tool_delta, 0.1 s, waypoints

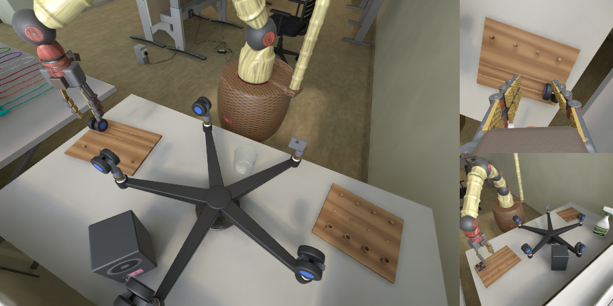R -479 513 575, 1 100 -1, -100 1 -4, 59. Base. Camera 679, 4 78 63, 100 -6 0

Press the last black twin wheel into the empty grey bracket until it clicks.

R456528530499500523500 B500499500
